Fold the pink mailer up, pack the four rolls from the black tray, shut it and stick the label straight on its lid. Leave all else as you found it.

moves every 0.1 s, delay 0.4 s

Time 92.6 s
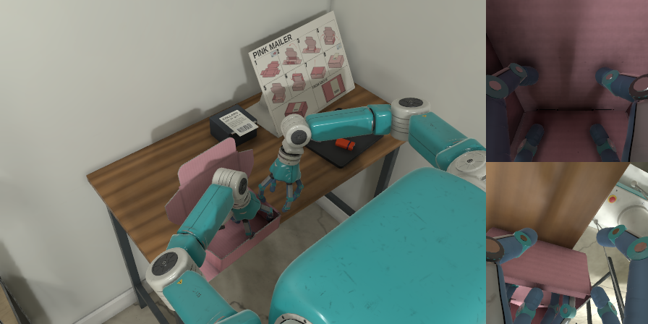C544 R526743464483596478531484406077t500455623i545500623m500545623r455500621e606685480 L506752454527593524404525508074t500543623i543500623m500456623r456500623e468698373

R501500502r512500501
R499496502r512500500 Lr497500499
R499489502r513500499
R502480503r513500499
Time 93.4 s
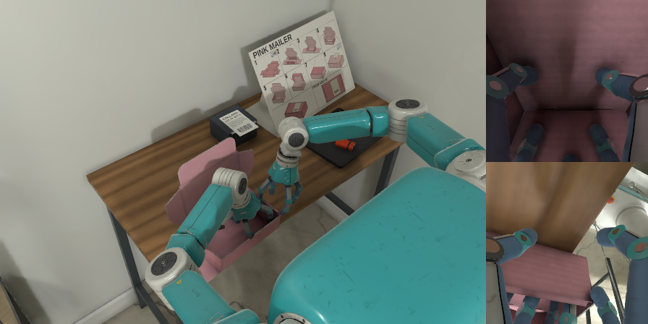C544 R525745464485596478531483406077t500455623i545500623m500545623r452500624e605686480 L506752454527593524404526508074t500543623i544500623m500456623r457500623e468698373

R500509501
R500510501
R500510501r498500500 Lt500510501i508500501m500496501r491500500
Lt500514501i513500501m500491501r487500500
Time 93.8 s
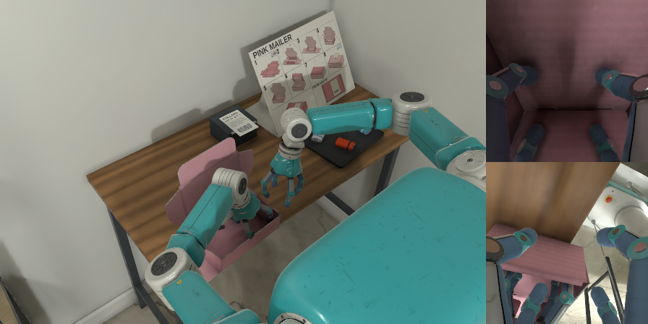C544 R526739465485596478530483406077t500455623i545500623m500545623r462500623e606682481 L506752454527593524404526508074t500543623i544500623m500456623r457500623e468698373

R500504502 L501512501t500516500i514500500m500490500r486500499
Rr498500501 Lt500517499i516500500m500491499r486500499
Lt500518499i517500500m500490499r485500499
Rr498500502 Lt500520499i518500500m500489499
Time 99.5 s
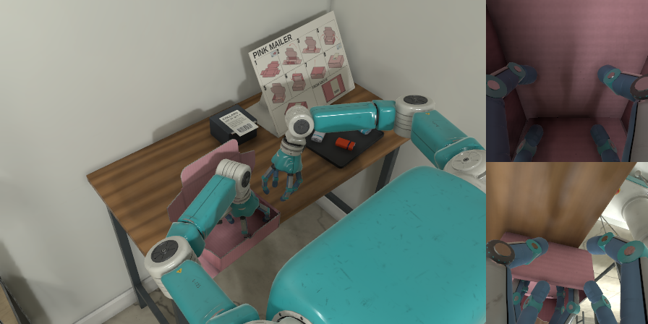C544 R526739470478593472525478406050t500469623i532500623m500533623r467500624e610684481 L502750450515598514401514506077t500545623i545500623m500455623r455500623e468694376

R483494525492509506500t500507498i490500497m500490497r510500497 L496517493497500503500
R473497518495506504500t500496502i505500502m500505502r495500502 L499516497i502500500
R469499498497504502500e474501497 L500512499
R473501479e483500498 Lm500499501
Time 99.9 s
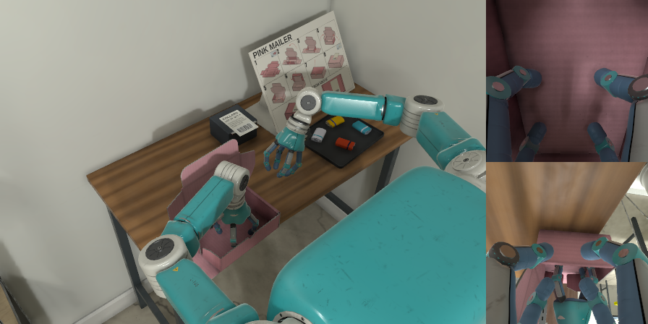C544 R525733483462584462511463408035t500476622i524500621m500524621r476500621e615684481 L494753442502600501400502505070t500543623i541500623m500459623r459500623e465691375

R492501476
R510501482t500499500
R516500484 Lr498500501
R511500480r501500500 Lt500501501i501500502r498500502
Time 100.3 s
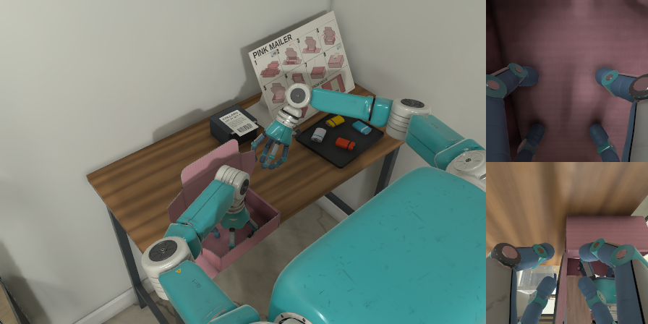C544 R514731486455579459506456410039t500474623i525500622m500526623r474500622e606686480 L494755441500600500400500505073t500543623i543500622m500457622r457500622e466692375

R505500478 Lm500498502
R500500477r503500500
R495500476
R489500478 Lt500501500r497500501
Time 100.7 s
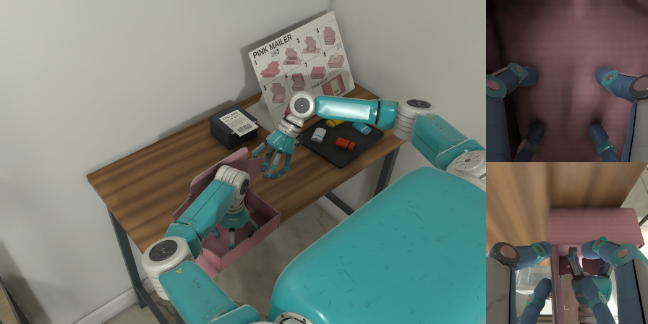C544 R517732478454579460505457410042t500473623i527500623m500528623r470500623e610686480 L494755441500600500400500505073t500543623i543500622m500457622r457500622e466692375

R485500481 Lr496500501
R481500486 Lm500497501
R479499492
R478498498500499500500r497500500
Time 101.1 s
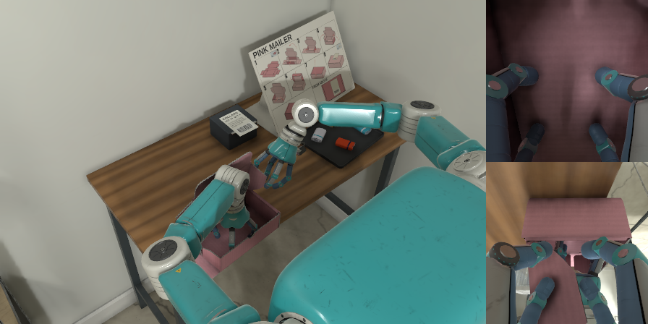C544 R517732469454579460505457410042t500473623i527500623m500528623r473500623e613687480 L494755442500600500400500505073t500543624i544500623m500457623r458500623e466692375

R478499503r496500500 Lr495500502
R479499506r495500501
R482500508 Li502500501r495500501
R486500509r495500501 Lm500496500r494500501
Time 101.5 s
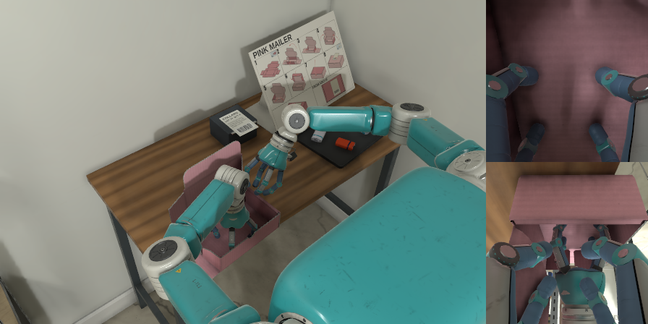C544 R509732464454579459506457410042t500473623i527500623m500528623r476500623e607688479 L494755442501600500400501505073t500543623i543500623m500457623r458500623e466692375

R492500507r495500501
Rr495500501
R499500501 Lr493500501
Lm500496501
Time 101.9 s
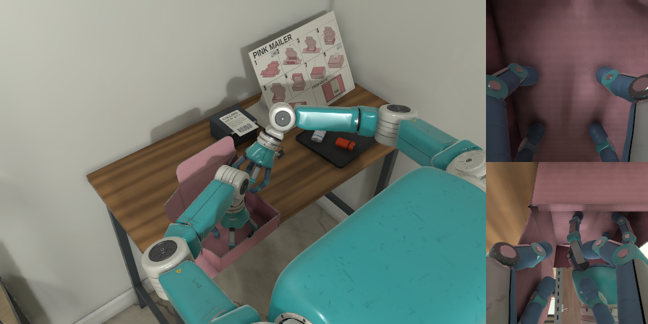C544 R501732466455579459506457410042t500473623i527500623m500528623r474500623e598688478 L494755442501600501400501505073t500544623i544500623m500457623r458500623e466692375

Lt500499500i502500502
Rr496500501
Lt500499499r492500501
Lm500495501
Rr496500500
Lt500501500r491500501
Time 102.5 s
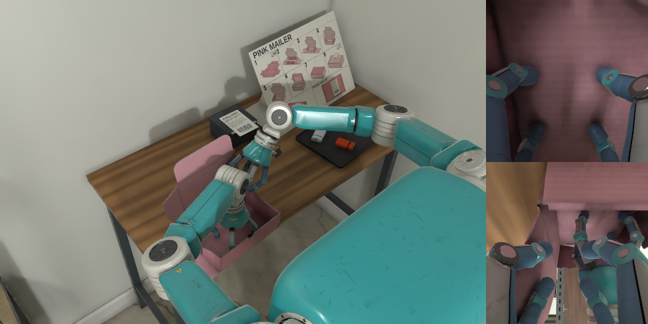C544 R500732467455579459506457410042t500473623i527500623m500528623r473500623e596688477 L494755442500600500400500505074t500544623i544500623m500457623r458500623e466692375

hold
Lm500495500
R502500500 Lr490500501
R516499494e519498505
R533499489
R542500490 Li503500501r490500501
R543500495r500500501 L500509498t500501500i504500501m500497500r488500500
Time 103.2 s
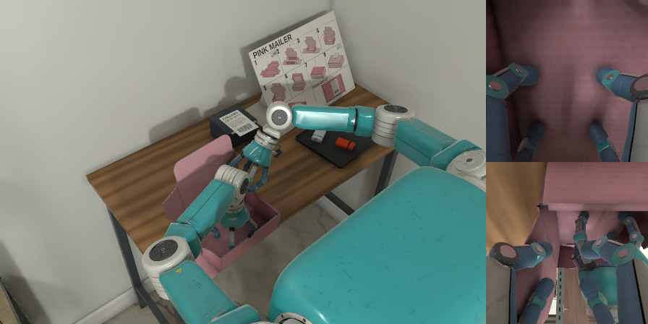C544 R500732467455579459506457410042t500473623i527500623m500528623r472500623e596688477 L494755442501600500400501505074t500544623i543500623m500457623r458500623e466692375

R542500504r502500500 L498493497
R538499509500500499500t500495500i505500500m500505500r499500500 L497474496i505500501m500498500
R525498491504499494500t500488500i513500500m500512500r491500499 L497457497i501500499m500502500r498500500
R509496469510499489500i512500500 L495453494i499500499m500503500r506500500
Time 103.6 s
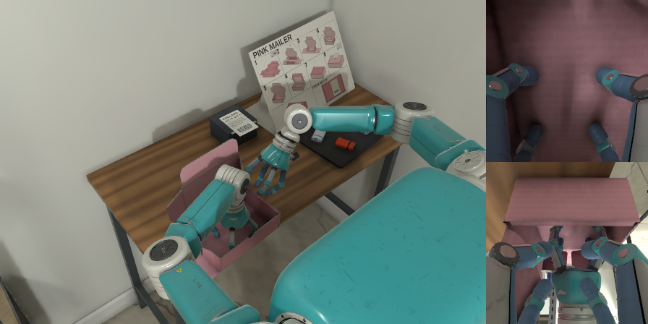C544 R514732463454579460506457410042t500473623i527500623m500528623r469500623e608688480 L494755441500600500400500505076t500544623i543500623m500454623r457500623e466692375

R491497462513500486500 L486462485i498500499m500503500r508500500
R479499466513500486500 L477474477500500501500
R471500469512500485500 L471486471503500503500
R469500472512500486500e433487491 L469495468506500505500m500501500
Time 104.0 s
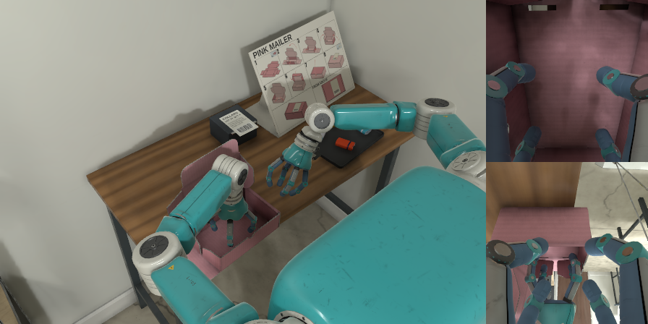C544 R528732462459583463504461408056t500465623i534500623m500534623r465500623e622686480 L492743440500600500400500505079t500545623i546500624m500452623r448500623e463688374

R468501473513500486500 L469499466508500507500
R467502476513500486500 L469499465509501508500
R466508489511500488500 L468500465509500509500
R468517503509500490500 L470500466509500508500
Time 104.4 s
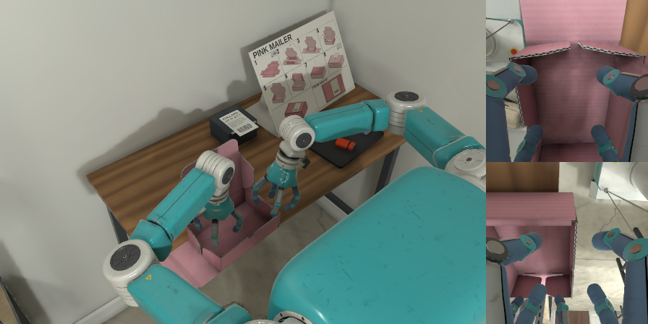C544 R518732448478595480497479402066t500461623i540500623m500539623r460500623e603681481 L482734430497600503400497505077t500545623i545500623m500454623r454500623e452683366

R476531510506500494500 L477504463509500508500
R485541509 L486510460510500509500
R494545506 L501517460510500509500
R499542503 L512521462509500508500
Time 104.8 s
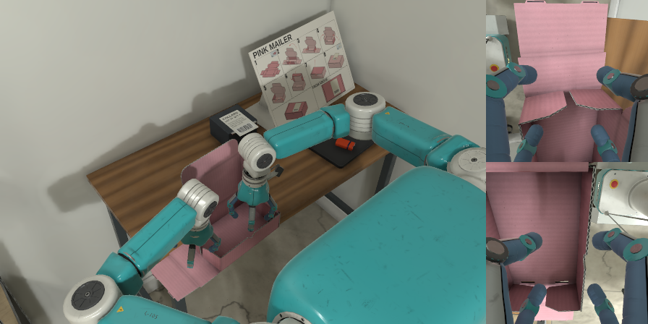C544 R504735442497600497495497400066t500461623i540500623m500540623r460500623e576676472 L468734416485597517401484504076t500545623i545500623m500455623r455500623e440683348

R501532501 L516522462509500508500
R501520500 L517523464509500508500
R501516499 L517529471509500508500
Rr500500501 L514536482509500508500
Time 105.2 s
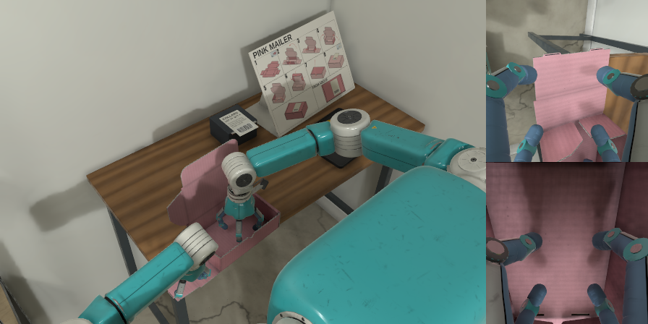C544 R499752445501600500495500400066t500461623i540500623m500540623r460500623e567683464 L464739399472591531404471501076t500545623i545500623m500455623r455500623e434685328

L508541491508500506500e514529490
Ri499500502m500500502 L502543497506500505500e513525493
L496541504
Rt500499501r499500502 L491537510
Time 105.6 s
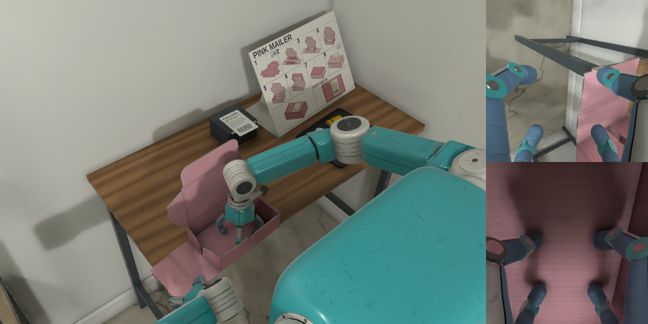C544 R499756445500600501495501400066t500461623i540500622m500540622r461500622e567687462 L471751386462582542409460496076t500545623i545500623m500455623r455500623e437695317

Ri499500502 L482524521
Ri499500502 L476508527500500500500
Ri499500502 L481500520
Rm500501502 L493499508
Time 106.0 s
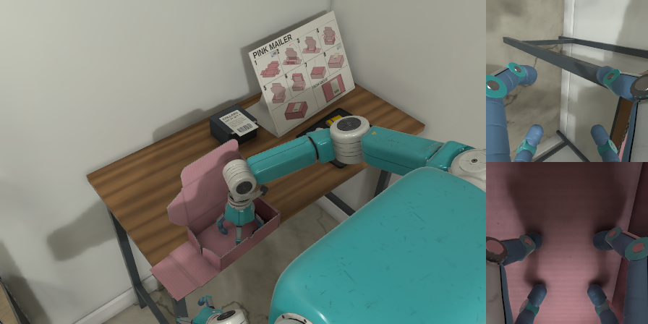C544 R499756445500600501495501400066t500461623i540500622m500540622r461500622e567687463 L472769385457577548411454493076t500545623i545500623m500455623r455500623e443707313

hold
hold
L498489502
L498479503
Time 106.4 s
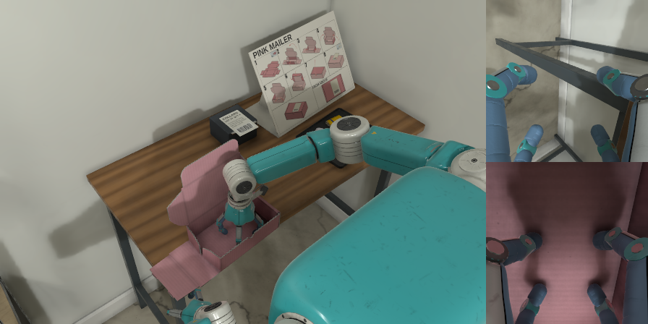C544 R499756445500600501495501400066t500461623i540500623m500539623r461500623e567687463 L465773393457577548411454493076t500545623i545500623m500455623r455500623e443707317

Rr498500502 L498476503501501499500
Ri498500503 L498476503502502497500
Ri498500502 L499477504504505494500
Ri498500502 L501478506506507492500
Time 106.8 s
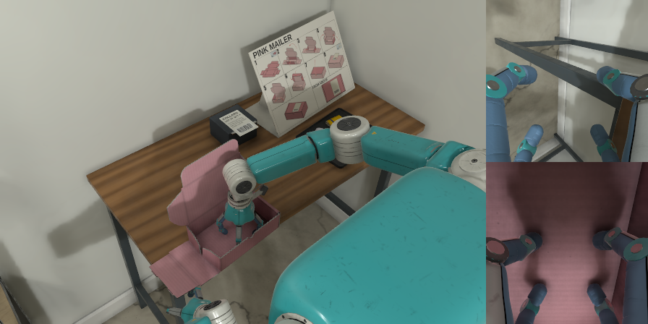C544 R499756445500600500495500400066t500461623i540500623m500539623r461500623e567687463 L465770393457576548411454494076t500545623i545500623m500455623r455500623e442706317

Rt500499500m500502501 L503479508507508492500
Rr497500501 L505480509506508492500
L507480511504506494500
L510480511502503497500
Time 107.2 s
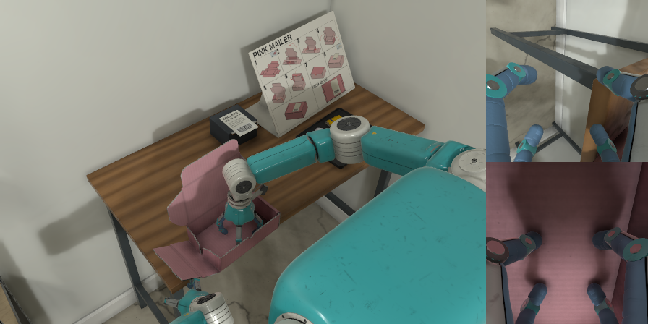C544 R498756445500600500495500400066t500460624i540500623m500539624r461500623e567687463 L465761394464576554409459497076t500545623i545500623m500455623r456500623e439700315

L511480512
Rr496500501 L512481512500500499500r498500499e498494519
L511482512496500496500e497489523
Rt500501500 L511482512491500492500
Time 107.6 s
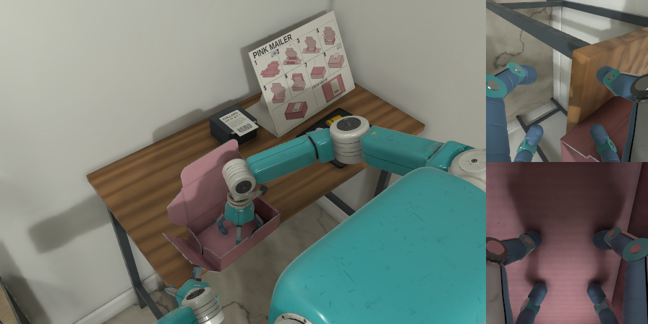C544 R498756445500600500495500400067t500460623i540500623m500539623r461500623e567687463 L468752398477574563405468503076t500545623i545500623m500455623r456500623e436693311

Ri497500502 L508482512489500491500r497500500
L506482512490500491500
Rm500503500 L505480512493500494500
Ri497500501r495500501 L505479512
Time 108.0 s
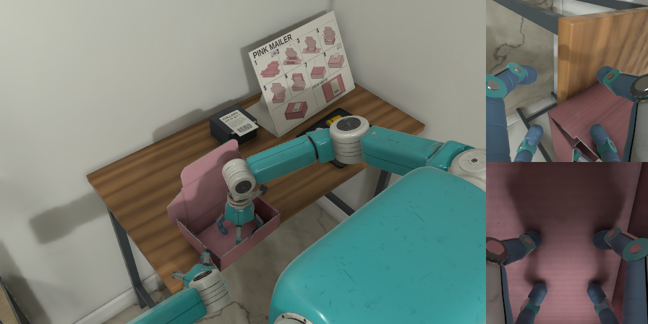C544 R498756445501600500495500400067t500460623i540500623m500539623r461500623e567687462 L474744403480577560404472504076t500545623i545500623m500455623r456500623e435690319

L509488513
L513498515
L513505514r499500501
Rt500501499m500503501 L512508513
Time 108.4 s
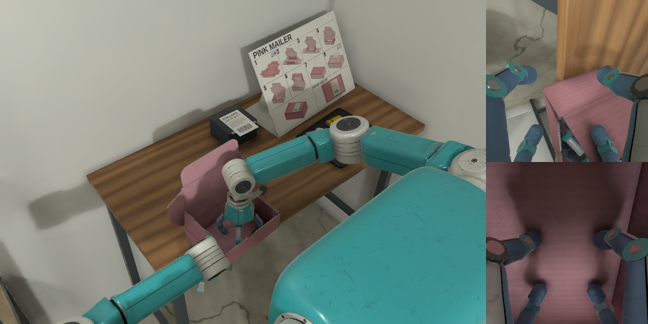C544 R498756445501600500495500400067t500460623i540500623m500539623r461500623e566687462 L477736408488585551402483507076t500545623i545500623m500455623r455500623e434683328

L510510512
Ri496500502r494500502 L507512511500501500500
L503512511r496500500
Rt500500501 L499512511499500500500
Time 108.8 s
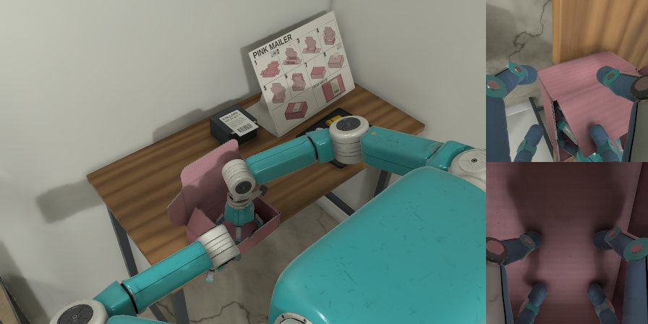C544 R498756445501600501495501400067t500460623i540500623m500540623r461500623e566687462 L482735413488585551402483507076t500545623i545500623m500455623r456500623e436683336

L495513509493498499500r496500500
L494512506487497498500
L495508504487497498500
L497506504488498498500r501500500
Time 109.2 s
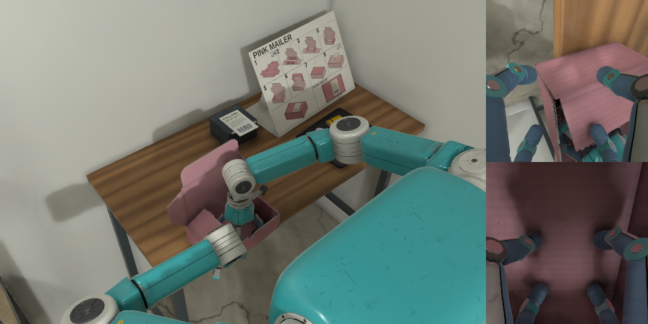C544 R498756445501600501495501400066t500461622i540500623m500540623r461500623e566687462 L485740417489585551402483507076t500545623i545500623m500455623r455500623e438687341

Rm500503502r493500502 L498505503489498498500r503500501
Ri495500502 L498505504490498499500
Rt500499500 L497505503490498499500r504500501
L498505503490498499500
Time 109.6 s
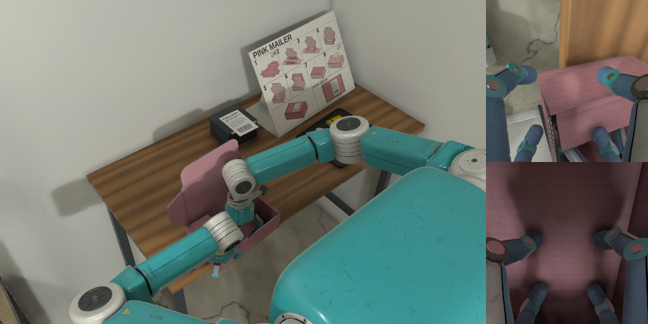C544 R498756445501600501495501400066t500461623i540500623m500539623r461500623e566687462 L484744419489592537401486506076t500545623i545500623m500455623r451500623e440687346

Rm500504501 L498506502489499499500r503500500
L497507502489499498500r503500500
Ri495500501r492500502 L496508502487499496500
L496510501485499494500r503500500
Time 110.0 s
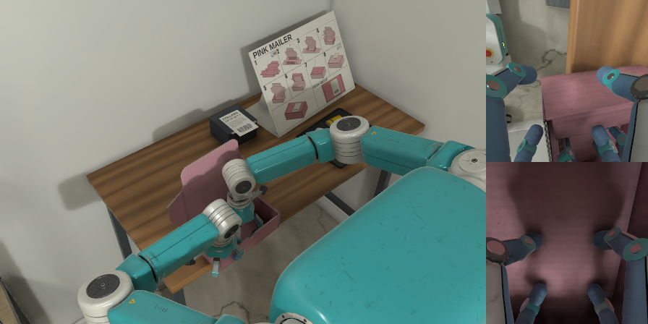C544 R498756445501600500495500400066t500460623i540500623m500539623r461500623e566687462 L484746420491597523401489505076t500545623i545500623m500455623r454500624e443686352

L496512500486500493500
L495512498489500494500
Rt500501500 L492507494r504500499
L489501491498500499500
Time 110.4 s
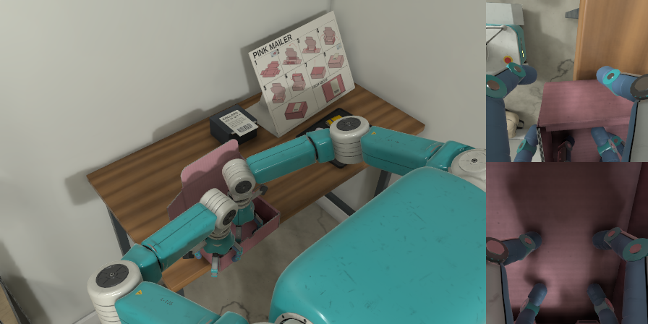C544 R498756445501600500495500400066t500460623i540500623m500539623r461500623e566687462 L483749420495600506400495505076t500545623i545500623m500455623r454500623e446686357

L487497490
Rr491500502 L485496490r506500500
Rr491500501 L483496490r511500500
Ri495500501m500504500 L484497491r515500500
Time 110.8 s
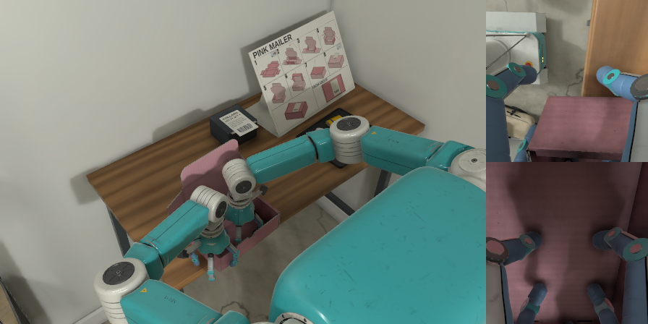C544 R498756445500600500495500400066t500460623i540500623m500539623r461500623e567687462 L481753418502600493400502506076t500545623i545500623m500455623r453500623e448687359

Ri497500501 L487498494r519500500
Ri499500502r495500501 L489499496r523500499
Rt500499500i500500502r497500501 Lr526500499
Ri501500502 Lr527500498
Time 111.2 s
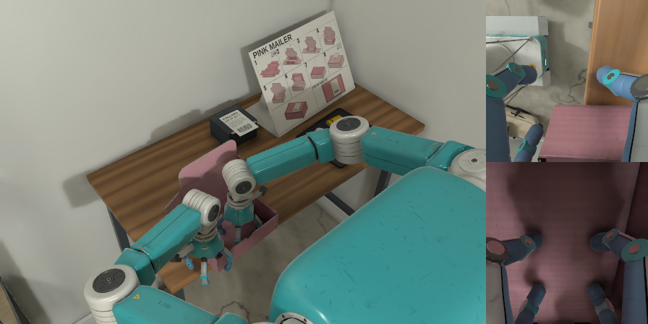C544 R498756445499600500495500400067t500461623i537500623m500540623r458500624e566687462 L478751414503600493400504508076t500545623i545500623m500455623r443500623e445686355

Ri502500502m500502501r498500501 Lr528500497
Ri503500502r499500501 Lr528500496
Rr500500501 Lr528500496
Ri504500502m500501501 Lr527500495
